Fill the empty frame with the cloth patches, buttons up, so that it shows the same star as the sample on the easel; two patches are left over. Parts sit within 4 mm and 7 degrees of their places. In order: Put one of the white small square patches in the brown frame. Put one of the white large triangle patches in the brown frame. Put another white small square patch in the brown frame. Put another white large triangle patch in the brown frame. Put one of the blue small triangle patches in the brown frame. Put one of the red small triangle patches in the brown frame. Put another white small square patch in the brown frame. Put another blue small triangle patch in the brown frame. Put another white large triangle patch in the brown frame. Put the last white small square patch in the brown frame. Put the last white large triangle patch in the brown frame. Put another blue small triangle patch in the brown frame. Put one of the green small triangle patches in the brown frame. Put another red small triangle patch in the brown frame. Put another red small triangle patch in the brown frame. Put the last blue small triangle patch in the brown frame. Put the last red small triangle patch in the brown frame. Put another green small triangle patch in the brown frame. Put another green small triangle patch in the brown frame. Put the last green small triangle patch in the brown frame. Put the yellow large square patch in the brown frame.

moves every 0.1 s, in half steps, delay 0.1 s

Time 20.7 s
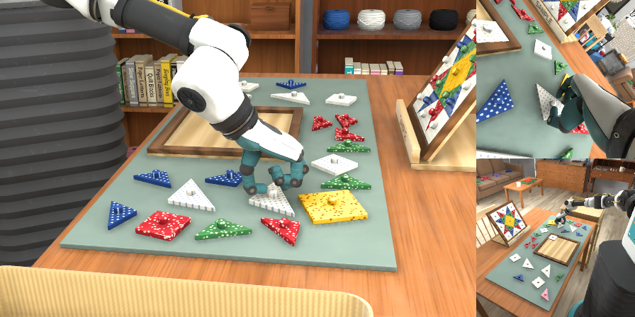C523 R513598443501600500596499527010t517529607i517565607m506543574r490540566l479539559e434514479

R497498505
R496496504
Rt500499500i500500501
Rt500505500i500496501
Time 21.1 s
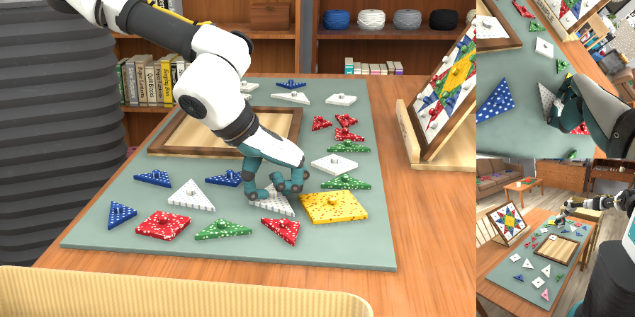C523 R513599443501600500596499527010t517529606i518565607m506543574r490540566l479539559e435515480

hold
Rt500504500i500495500
Rt500498500i500495500
Ri500495500
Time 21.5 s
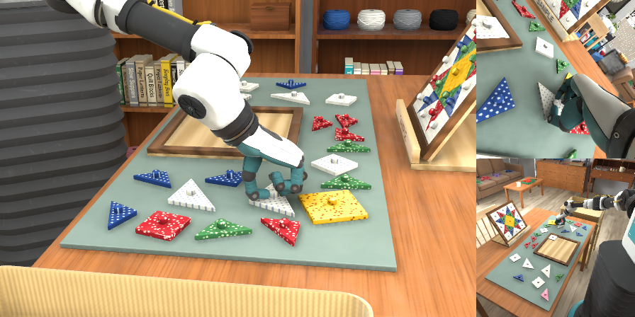C523 R513599443501600500596499527005t517532607i518560608m506543574r490540566l479539559e435515480

Ri500495500
Ri500495500
Ri500499500
Rt500503499i500499499m500500499r500500499l500500499
Rt501505498i501498498m500500497r500500497l500500497
Rl501500497
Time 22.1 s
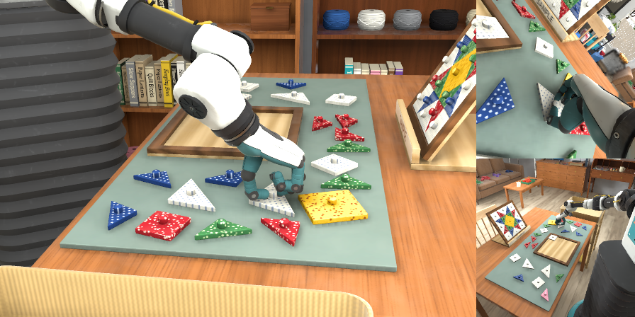C523 R513599443501600500596499527005t517531606i519557607m506543573r490540566l479539559e435515480

R496488504i501496499m500500497r500500497
R497478505m500500497r500500497l501501498
R498466504i500495498m500500497l500500498
R499458506m500500497r500500497l500500498
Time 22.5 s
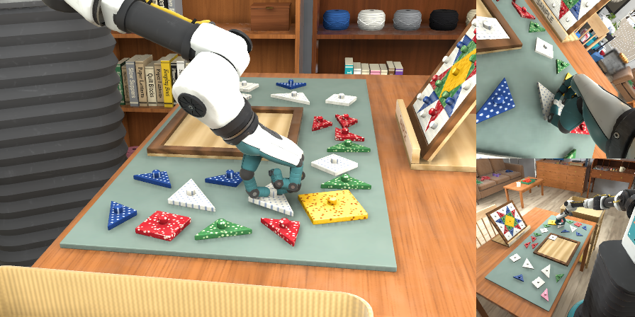C523 R513598443500600500596500527003t518533606i519557608m507543570r490540562l479539556e433513478

R512456520500502500500m500500497r500501497l500500498
R530458538500504500500
R550472561500508500500
R561486580500512500500m500501498r500501499l500501499
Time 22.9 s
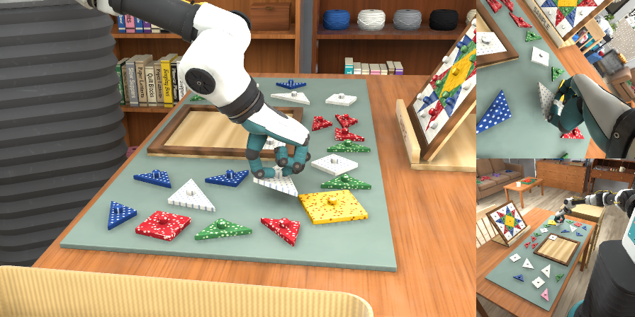C523 R517590448500600500597500525003t518533606i518557608m507543566r490541559l479540553e430508474

R566494600500514500500
R561496609500514500500
R547496615500514500500
R531496616500516500500
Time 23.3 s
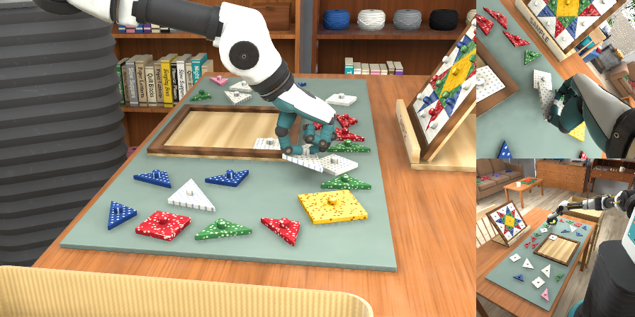C523 R531589468500600500599500516003t518533606i518557608m507544564r490541558l478541553e431520481

R513496616498516499500
R496496614498516499500
R476498618500514500500
R465498619500514500500t499501499r500501499
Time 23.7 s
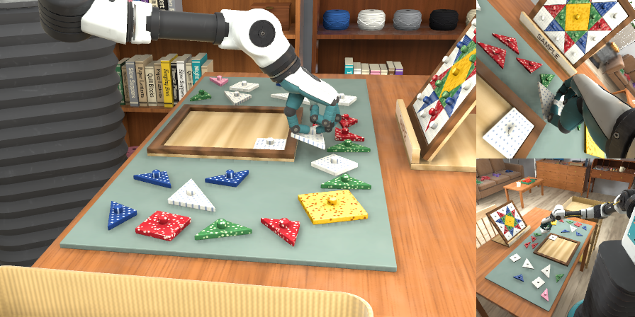C523 R533589492500600500600500505003t518533606i518557608m507544564r490541558l478541553e427531488

R453498611500514500500
R449496597500512500500
R453500575500510500500
R463504555500506500500
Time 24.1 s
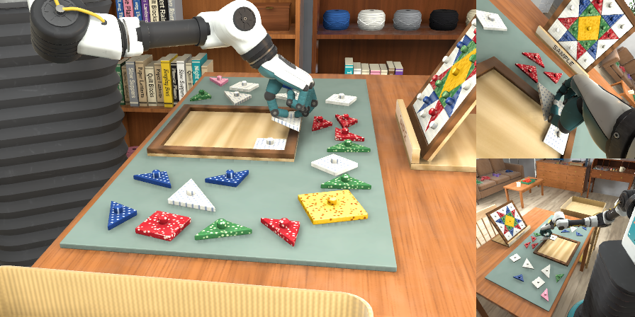C523 R523589514500600500600500495003t518532606i518557608m507544564r490542557l478541553e419541496

R478502529
R492500512
R499498502500500500500
hold
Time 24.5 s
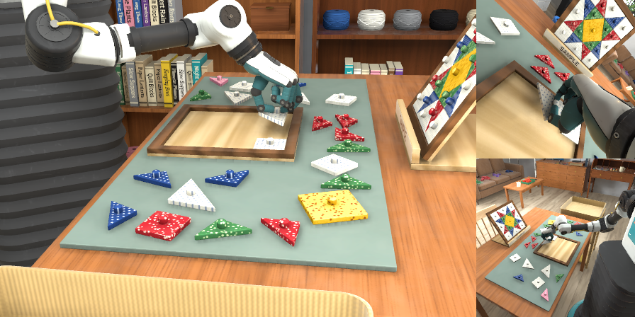C523 R519590519500600500600500493003t518532606i518557608m507544564r490542557l478541553e417544499

hold
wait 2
R502498501
hold
hold
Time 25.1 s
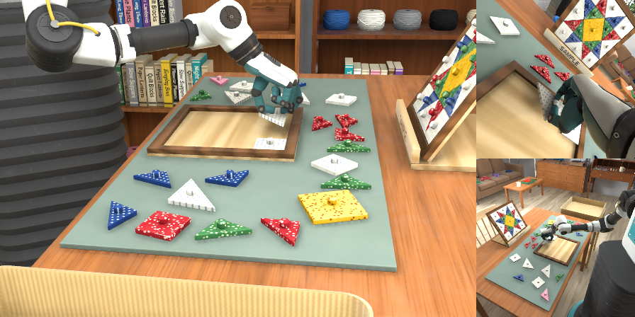C523 R520590519500600500600500493003t518532606i518557608m507544564r490542557l478541553e417544499

R499498502
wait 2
R501514503
R501530503500498500500
R501530503
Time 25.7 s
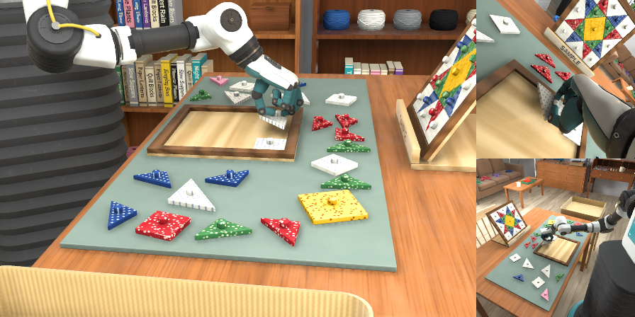C523 R520594519500600500600500494003t518532606i518557608m507544564r490542557l478541553e417545501

R501520503
R500512500
R500506500
R501500498
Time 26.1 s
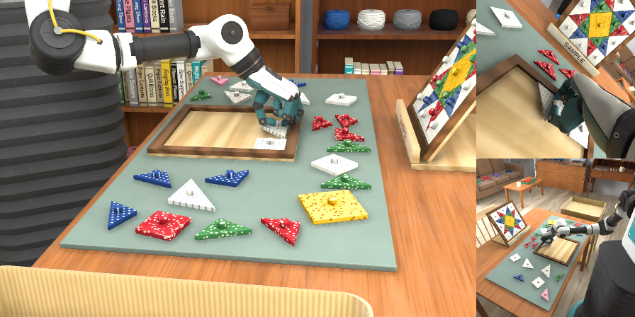C523 R520597519500600500600500494003t518532606i518557608m507544564r490542557l478541553e417546503

R503498499
R504498497
R503498499
hold
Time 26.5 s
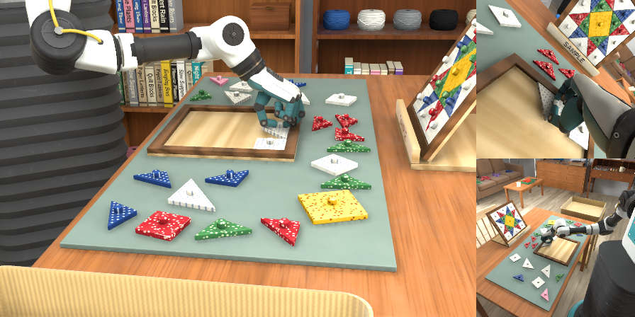C523 R521597518500600500600500494003t517532606i518557608m507544564r490542557l478541553e417546503

Ri501495497
hold
hold
Rt500501500i501498499
Rt500501500i500500501
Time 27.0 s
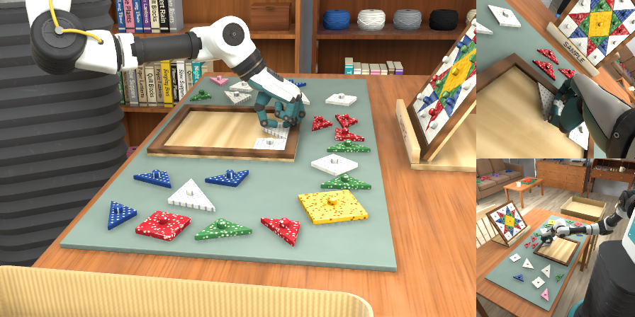C523 R521597518500600500600500494003t517532606i519557608m507544564r490542557l478541553e417546503

Rt500498500i500502500
Rt500495500i499504500
Rt500494499i499508499m500500502r500500502l500500502
Rt500495500m500499506l500500503
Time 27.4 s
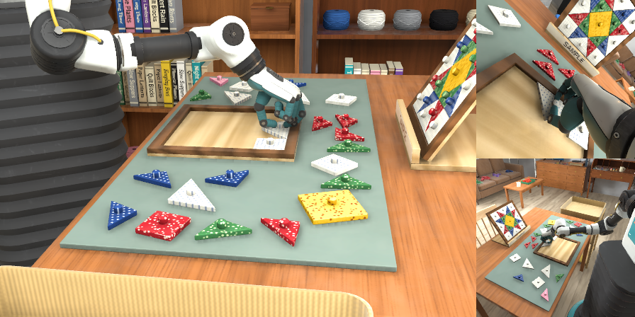C523 R521597518500600500600500494008t518529607i518560608m507544564r490542557l478541553e417546503

R499498502t500501500m500500506r500498506l500499503
Rm500500506l500500503
R499492502m500500504r500500503
R499480502m500500503r500500502l500500502
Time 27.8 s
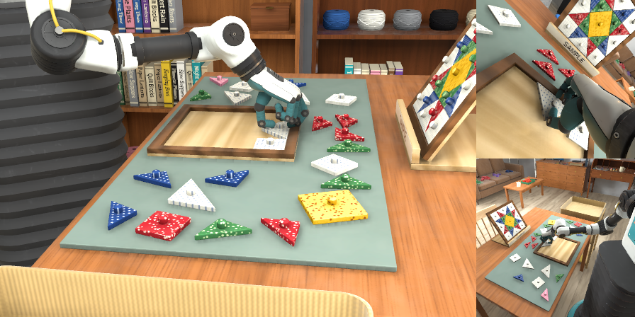C523 R521598518500600500600500494012t518528607i518565607m507544571r490541562l478540556e417546503

R506466510500498500500m500500502r500500502
R517454524500494500500
R532460543500488500500r500500502l501500501
R545478563500482500500
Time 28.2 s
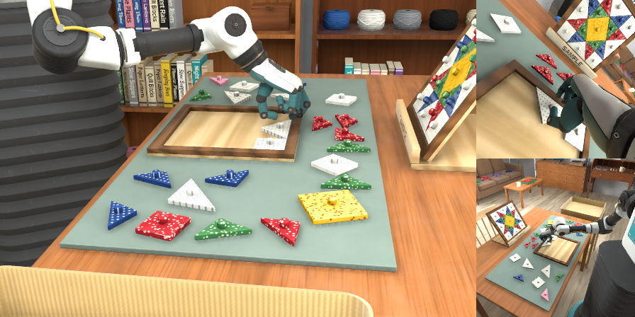C523 R523591521500600500600500497011t518529607i518566607m507544574r490541565l478540558e421546504

R556494580500480500500
R567496594500476500500l500499501
R571496599498474499500
R574496602498474499500
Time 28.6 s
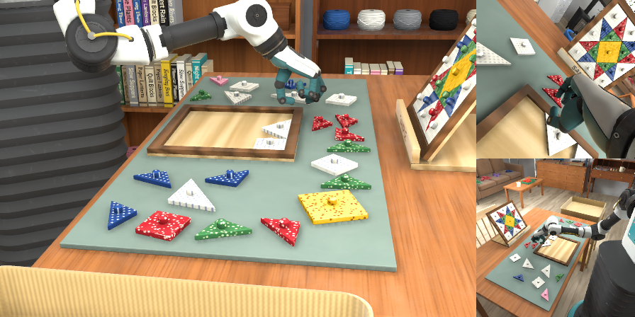C523 R536590538500600500599500513011t518529607i518566607m507544574r490541566l479540559e435550525

R573496599500474500500
R571494599500474500500
R567494594501476498500
R560496586501478498500
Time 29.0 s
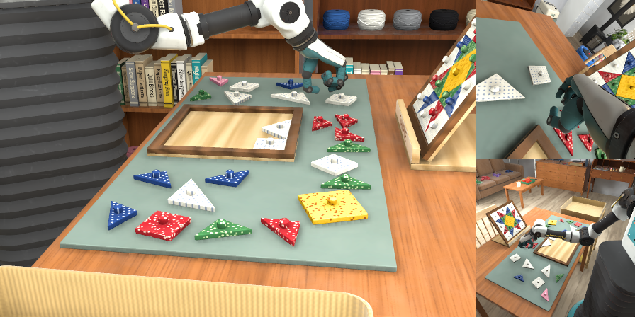C523 R549590556499600500596501529011t518529607i518566607m507544574r490541566l478539559e448546541

R550498570499482497500
R537504552499486497500
R521506533501492498500
hold
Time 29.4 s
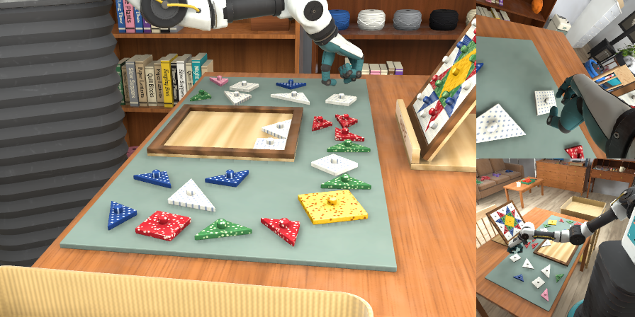C523 R561591572500600500590500543011t518529607i518566607m507544574r490541566l478539559e461534555

hold
hold
hold
hold
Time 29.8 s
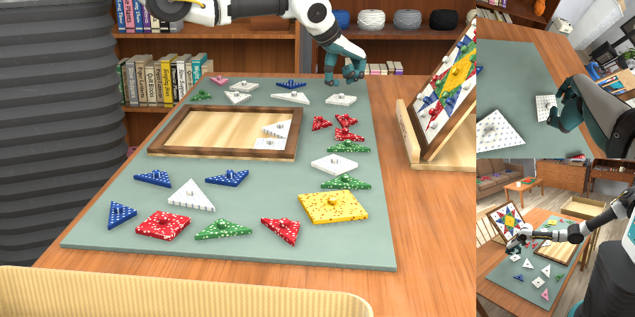C523 R562591573500600500590500543011t518529607i518566607m507544574r490541566l478539559e461534555

hold
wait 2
R496518500
R496540500
R497540501
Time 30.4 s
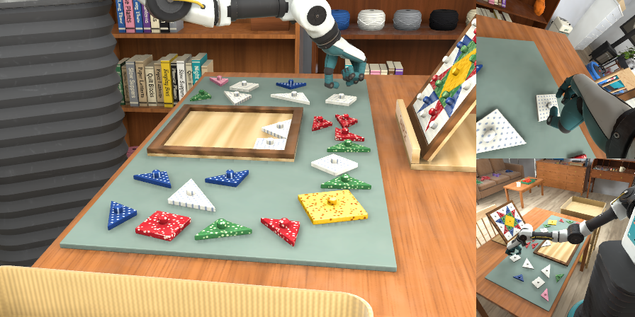C523 R561595573500600500590500543011t518529607i518566607m507544574r490541566l478539559e462534555

R499524502
R497510501
hold
hold
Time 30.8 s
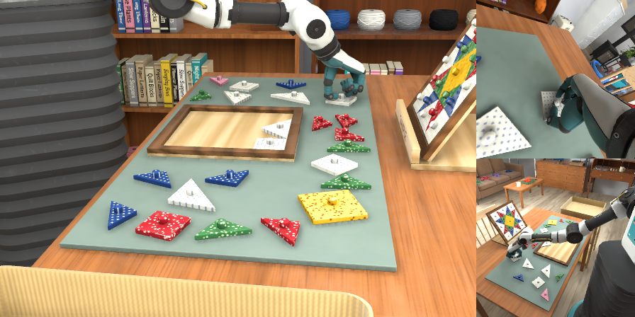C523 R562599573500600500590500543011t518529606i518566607m507544574r490541566l478539559e463532556

Rt500505500i500496501
hold
Ri500495500
Rt500497500i501495500
Ri501495500
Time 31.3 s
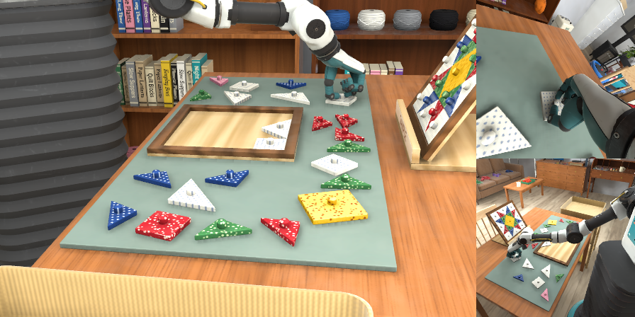C523 R562599573500600500590500543005t518533607i518561608m507544574r490541566l478539559e463532556

Ri501495500
Rt500499500i499500500
Rt500503499i500499499m500500499r500500499l501500499
Rt500505498i500498498m500500497r500500497l501500497
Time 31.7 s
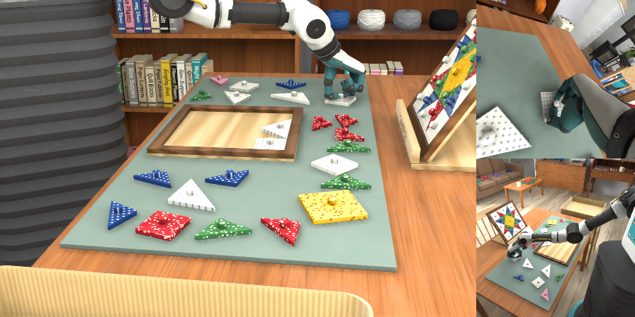C523 R562599573500600500590500543006t517530606i518558607m507544574r490541566l479539559e463532556

hold
R497494501t500503499i500496499m500500497r500500497
R497488501m500500497r500500497l500500498
R497480501m500500497l500500498
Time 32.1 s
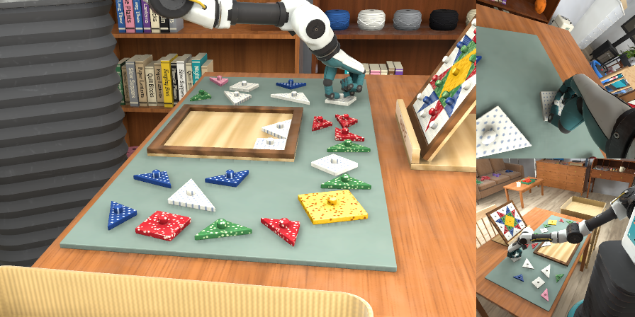C523 R561599573500600500590500543003t518533606i518558608m507544570r491541562l479539556e463533556

R497468501i501496498m500500497r500500497l500500498
R496460500m500500497r499500497l500501498
R485458490500496500500
R469460478500492500500m500500497r500501498l500501498
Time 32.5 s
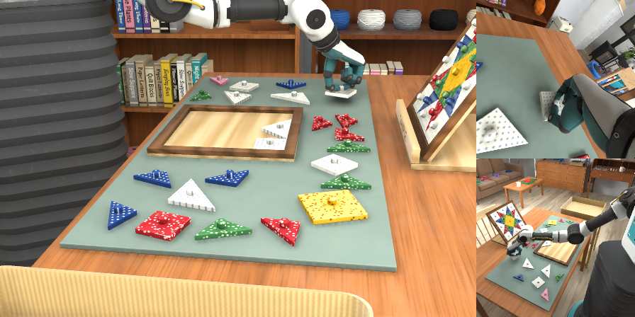C523 R561592572500600500590500544003t518533606i519558608m507544566r490540559l479540553e460536554

R447474462500488500500
R430488452500484500500
R418498441499480502500m500501500r499501499l500501500
R411498433499478502500
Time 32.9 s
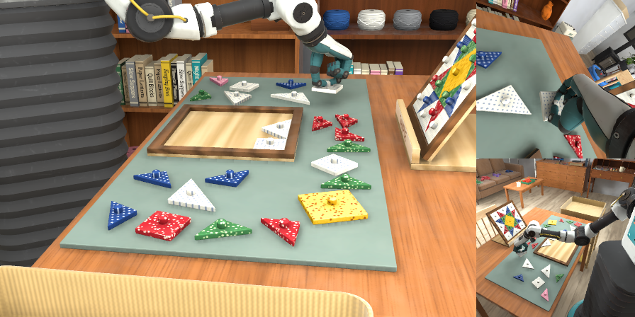C523 R548589562501600500585500553003t518533606i519558608m507544564r490541558l478541552e449545541

R404498429502478501500
R404498432502478501500
R412498438501478503500
R423498443501480503500
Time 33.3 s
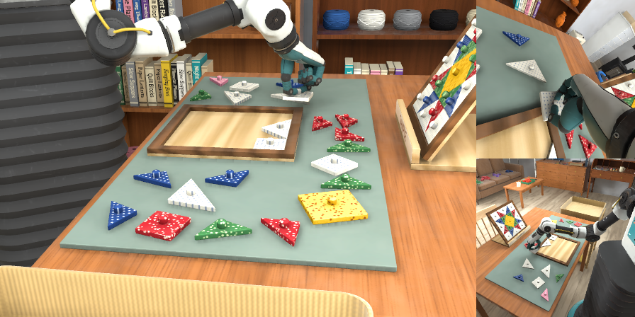C523 R529589548501600500576500566003t518533606i519558608m507545565r489542557l478541552e434548518

R439500456502484501500
R457502469500490500500
R476500486
hold
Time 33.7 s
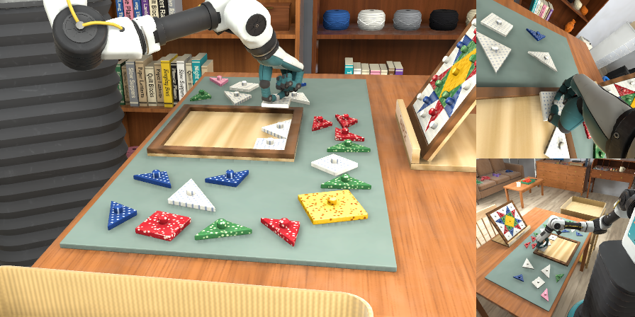C523 R520590541501600500570500571003t518533606i519558608m507545565r489542557l478541552e426545504

hold
hold
R500498500
R500500500502498501500
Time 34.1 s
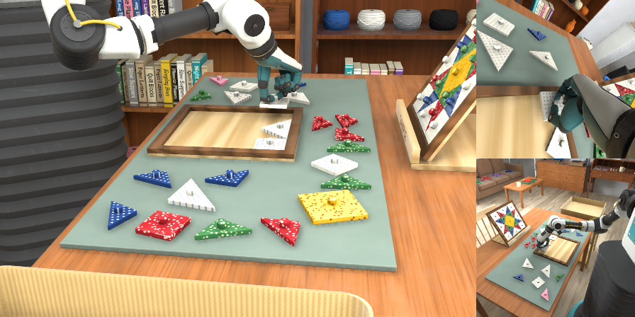C523 R520590541500600500570500571003t518533606i519558608m507545565r489542557l478541552e426544504

R499516502
R499532502500498500500
R499532502
R501522503
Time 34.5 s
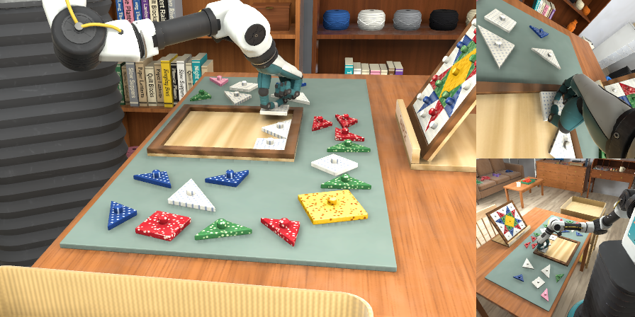C523 R520595541500600500569500572003t518533606i519558608m507545565r489542557l478541552e426546506

R501512503
R501504503
R505500503
R509500504
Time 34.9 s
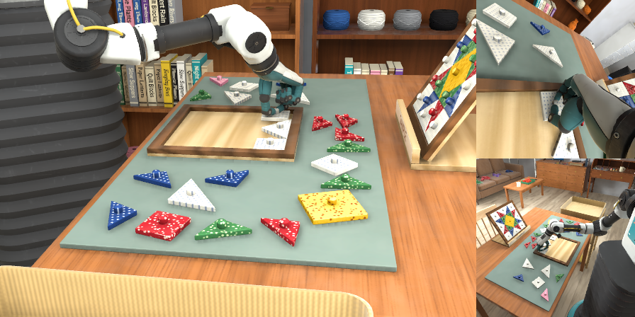C523 R520597541500600500569500572003t518533606i519558608m507545565r489542557l478541552e427547508

R509500504
R507498504
R505498503
hold
